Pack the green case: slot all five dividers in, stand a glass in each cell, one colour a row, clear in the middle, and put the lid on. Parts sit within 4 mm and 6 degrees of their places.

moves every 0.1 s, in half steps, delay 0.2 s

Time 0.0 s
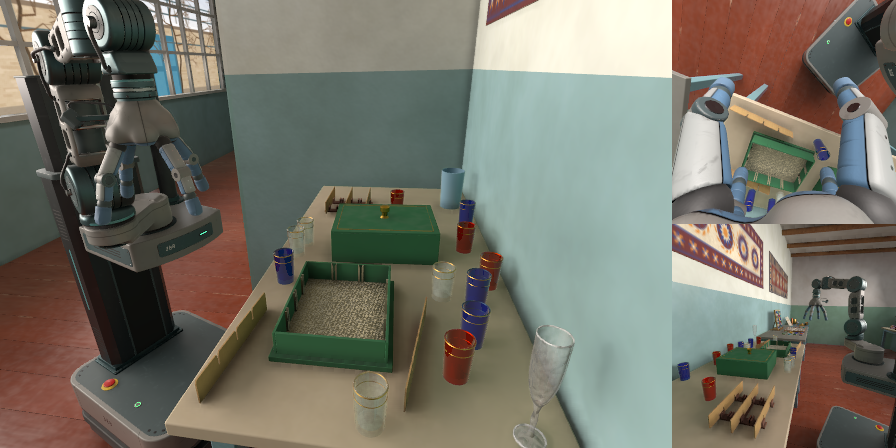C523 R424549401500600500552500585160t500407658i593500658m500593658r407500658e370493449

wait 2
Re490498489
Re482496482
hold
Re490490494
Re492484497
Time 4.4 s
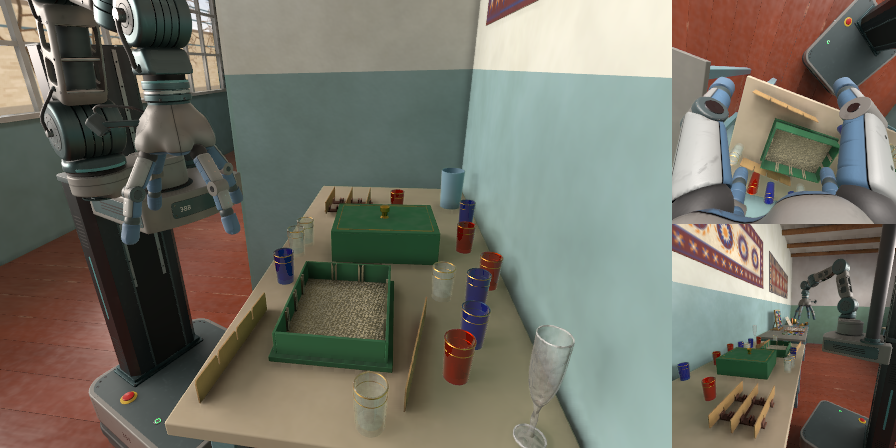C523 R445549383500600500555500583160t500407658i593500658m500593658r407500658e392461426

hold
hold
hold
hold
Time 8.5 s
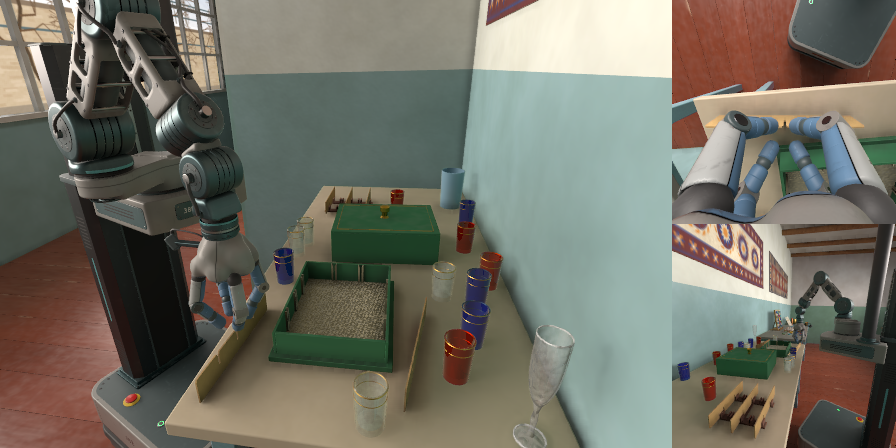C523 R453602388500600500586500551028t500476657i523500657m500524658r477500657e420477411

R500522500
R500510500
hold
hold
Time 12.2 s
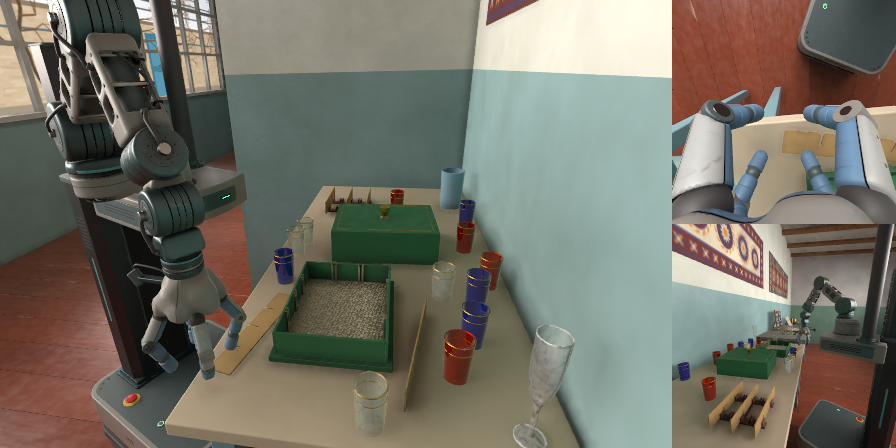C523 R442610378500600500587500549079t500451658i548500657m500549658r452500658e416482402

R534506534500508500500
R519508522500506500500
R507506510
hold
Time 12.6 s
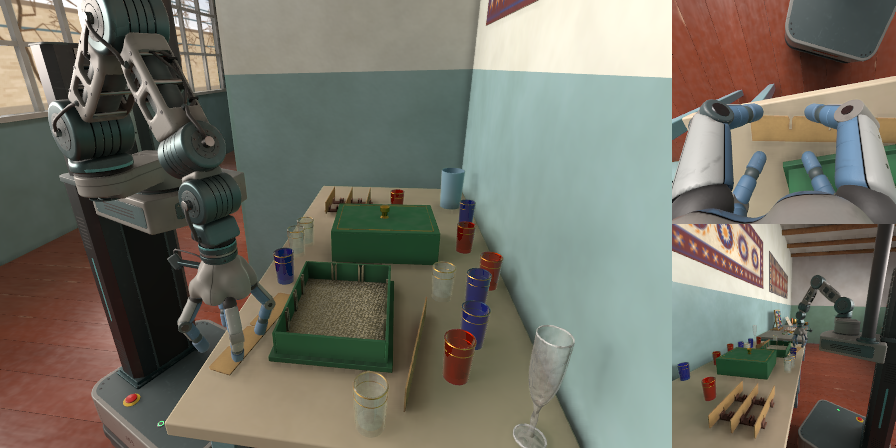C523 R452610387500600500591500542081t500451658i549500658m500550658r450500658e423482408

hold
hold
R500512500
R501524502
R501524502
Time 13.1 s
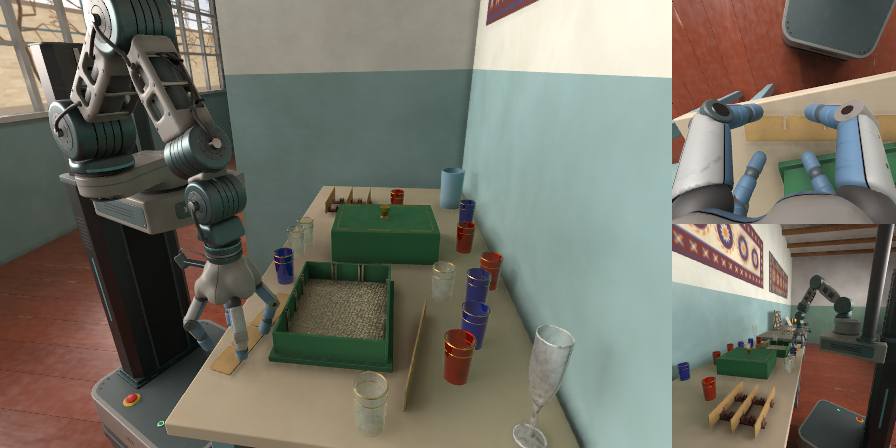C523 R452611389500600500591500541081t500451658i549500658m500550658r450500658e424482408

R502516499
hold
R500502500
hold
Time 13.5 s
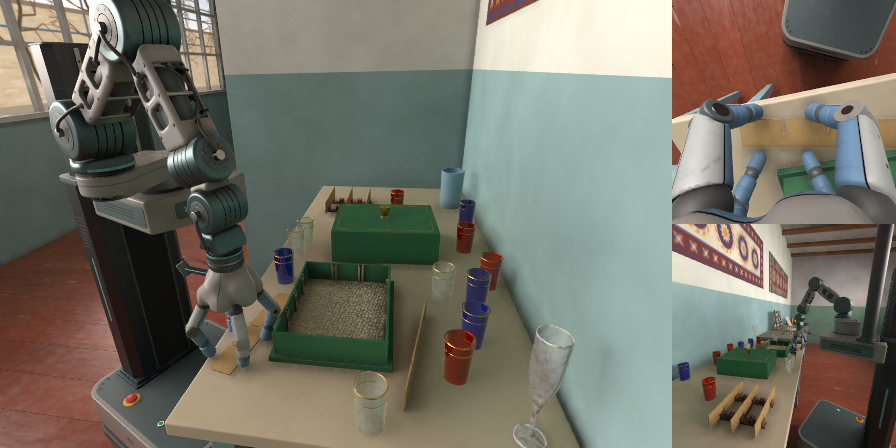C523 R453615389500600500591500541081t500451658i549500658m500550658r450500658e427485407

hold
Rt500505500i495500500m500495500r505500500
hold
R500500500500500500500t500505500i495500500m500495500r505500500
Rt500506500i495500500m500494500r505500500
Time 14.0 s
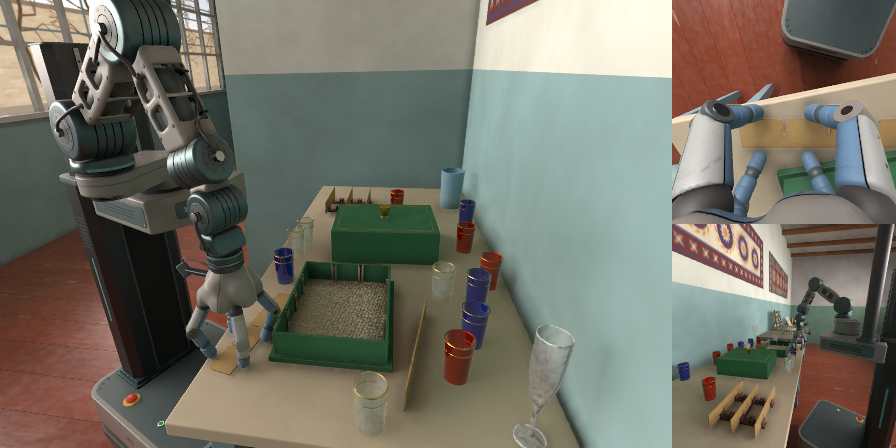C523 R453615389500600500591500541077t500453658i547500658m500549658r452500658e427485406

Rt500505500i495500500m500494500r505500500
Rt500506500i495500500m500494500r505500500
Rt500506500i495500500m500494500r505500500
R500502500t500506500i495500500m500494500r505500500
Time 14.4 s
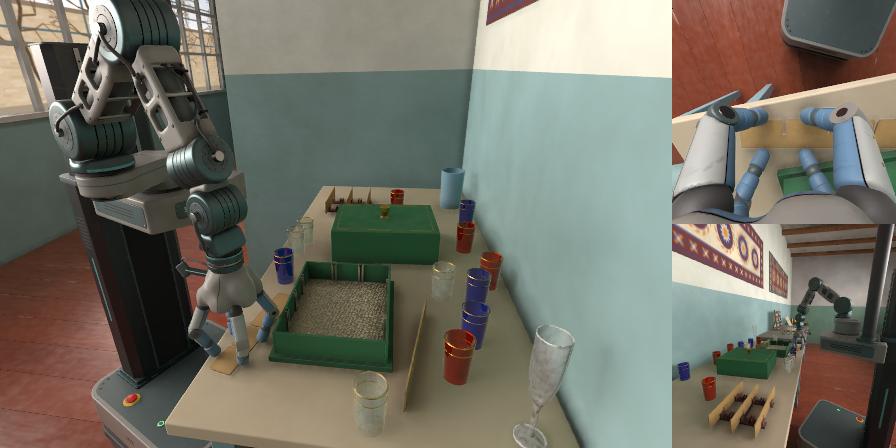C523 R453615389500600500591500541064t500460658i541500658m500543658r458500658e427485406

Rt500506500i495500500m500494500r505500500
Rt500506500i495500500m500494500r505500500
Rt500501500i495500500m500494500r501500500
Rt500502499i499500500m500498499r502500499
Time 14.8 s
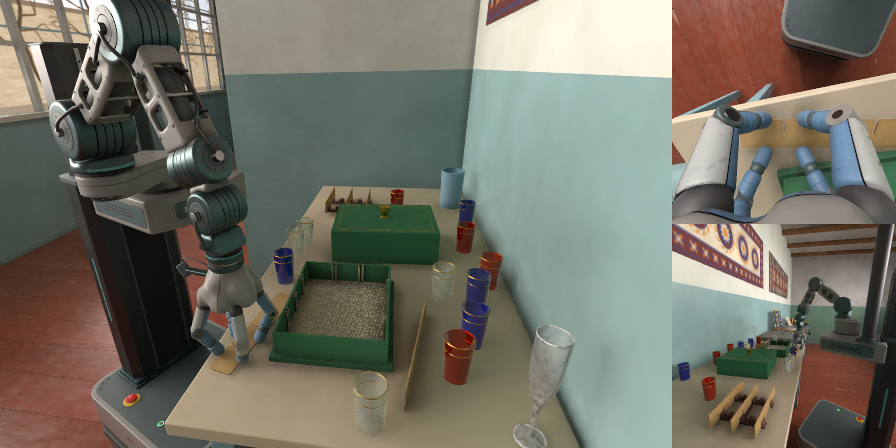C523 R453615389500600500591500541054t500465658i536500658m500538658r462500658e427485406

Rt500506498i494500498m500493497r507500498
Rt500509497i490500496m500488496r512500496
R497502499
R493500495500498500500
R484500491500494500500
R475500484500490500500
R469500480502488499500
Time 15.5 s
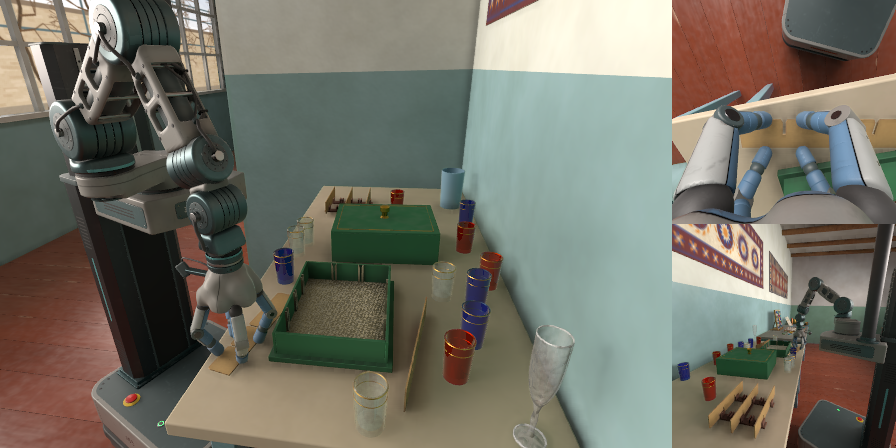C523 R452615389500600500591500541053t500465658i535500658m500537658r463500658e426485406

R465500478502486499500
R464500476500486500500
R468500479500488500500
R474500482500490500500
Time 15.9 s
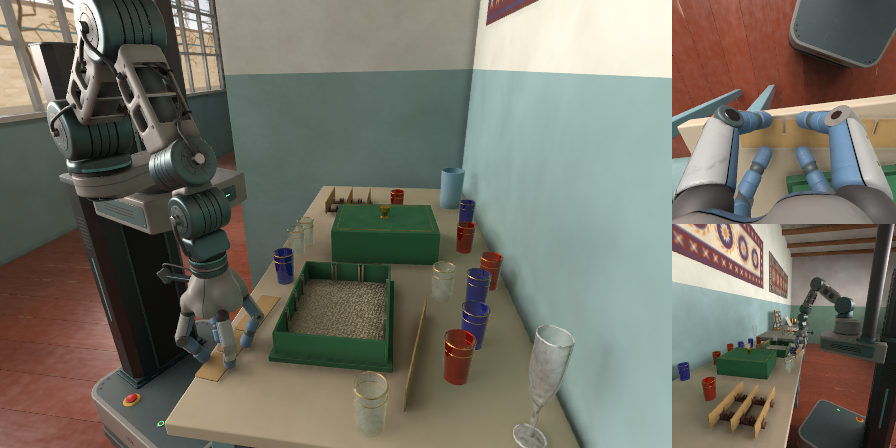C523 R446615385500600500587499549053t500465658i535500658m500537658r463500658e422485404

R482502487500492500500
R489502492
hold
hold
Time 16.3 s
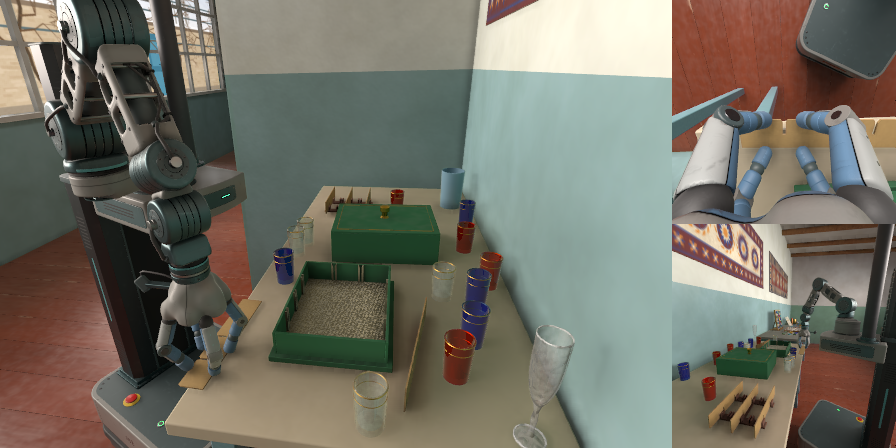C523 R441615381501600500583499556053t500465658i535500658m500537658r463500658e417485402

hold
Rt500507498i491500497m500489497r510500497
Rt500502498i497500498m500495498r505500498
Rt500496499i503500499m500501499r499500499
Rt500494500i506500500m500503500r497500500
Rm500504500
hold
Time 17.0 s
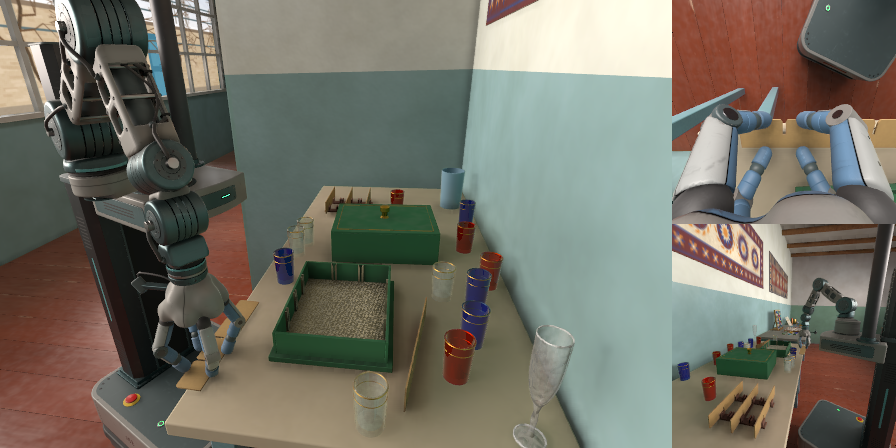C523 R440615380500600500583500556055t500464657i536500657m500538657r462500657e417485401

R498494501500498496500m500502500
R494484506499498489500r498500500
R489478513496500480500r499500500
R484480520493500470500
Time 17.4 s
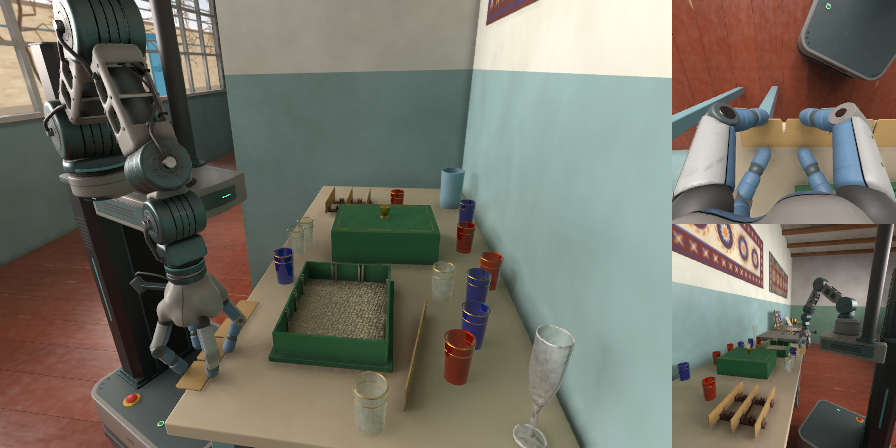C523 R440615380502600500583498556063t500459658i540500657m500541658r460500658e416485401

R477488524494500463500
R473496526494500460500
R473502526494500460500m500499500
R473506526493500461500e425524488
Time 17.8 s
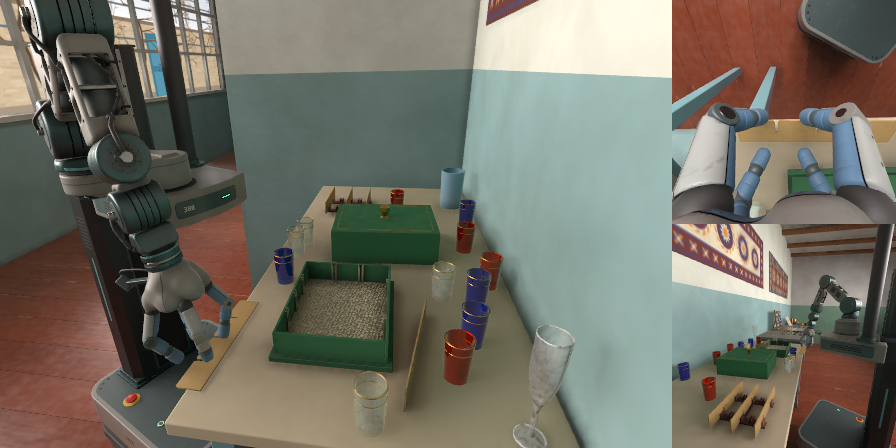C523 R437611385524597495580482557063t500459658i541500657m500541658r459500658e405480403

R477508526493500461500
R480510527494500460500
R487514523494500460500
R491516521493500458500
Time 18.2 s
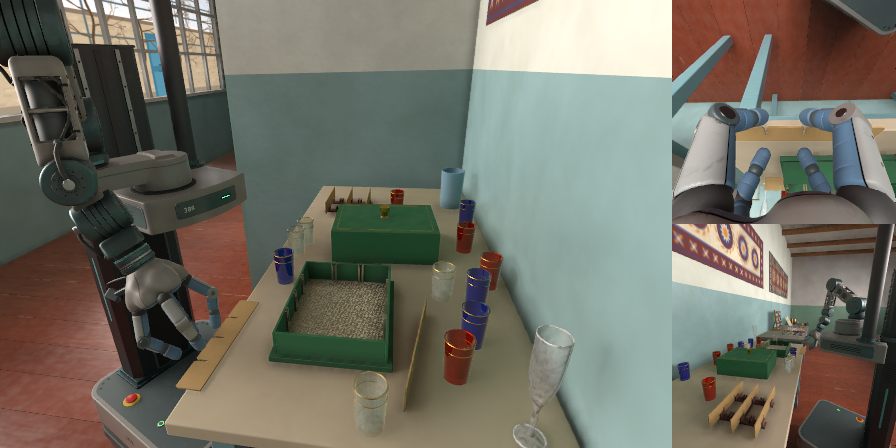C523 R432612390550586491573464558062t500459658i541500657m500540658r459500658e390485401

R493516522492498459500
R495516521492498459500
R499516519493500458500
R500516521493500458500
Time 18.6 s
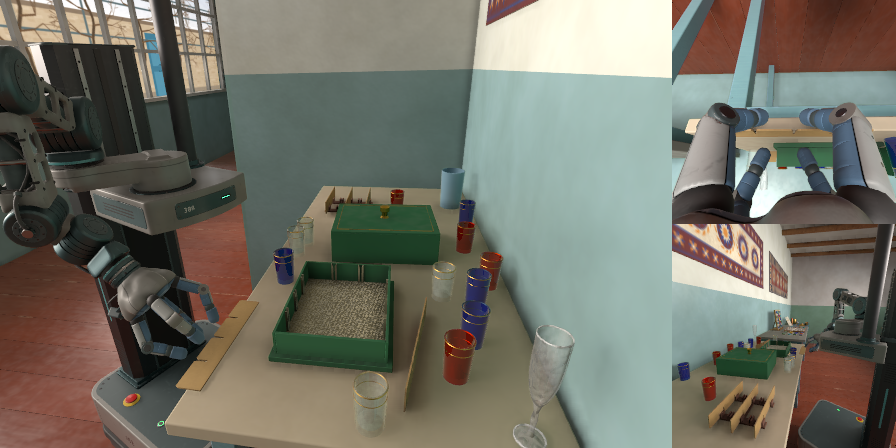C523 R431615394572568487560448561062t500459658i541500657m500540658r459500658e374502396

R500512518494500467500
hold
R502502504499498494500
hold
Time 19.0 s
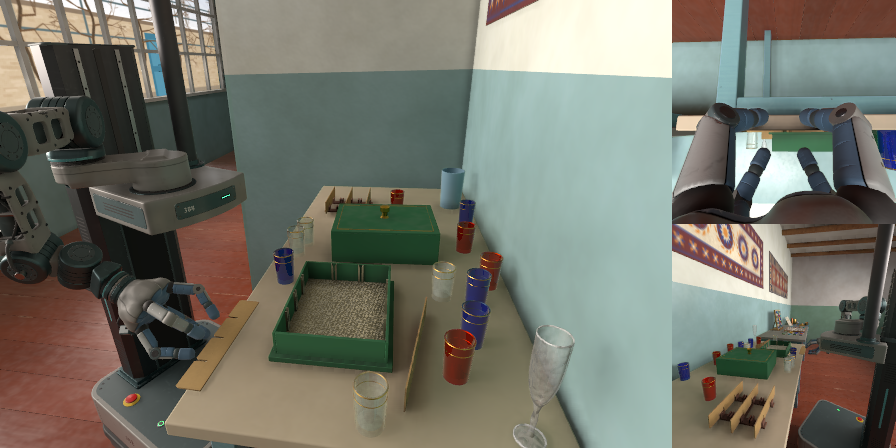C523 R431617398586548484547438563062t500459658i541500657m500540658r459500658e360524397

hold
R511504499t500507500i494500500m500494500r506500500
R521508498500502500500t500513500i488500500m500488500r512500500
R528508497t500513500i488500500m500488500r512500500
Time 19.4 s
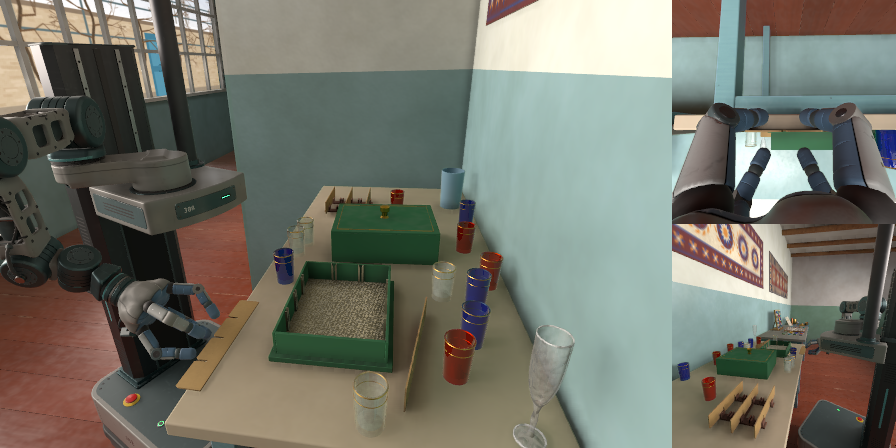C523 R432617398587547484545437564062t500460658i541500657m500540658r459500658e359526397

R528506497t500502499i497500499m500497499r503500499
R525504496t500505498i492500498m500492498r508500498
R519502497t500502499i498500499m500498499r502500499
Rt500506499i494500498m500493498r507500498
